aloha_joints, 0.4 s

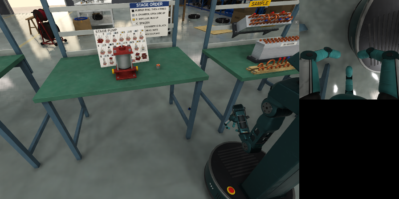R joints 6 -6 133 -24 -104 -154, 309 -65 341, -21 4 -98, -69 70 18, 47, tips 0 -32 137, 27 16 136, -27 16 137. Torso joints 160. Base. Camera -366 762 1328, 77 -14 -62, -20 -98 -3
[0.107, -0.107, 2.315, -0.411, -1.824, -2.688, 0.32, 0.000, -0.032, 0.137, 0.027, 0.016, 0.136, -0.027, 0.016, 0.137, 0.160, 0.000, 0.000, 0.000]

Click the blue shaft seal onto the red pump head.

[0.107, -0.099, 2.325, -0.413, -1.840, -2.695, 0.32, 0.000, -0.031, 0.137, 0.027, 0.016, 0.136, -0.027, 0.016, 0.137, 0.146, 0.000, 0.000, 0.000]
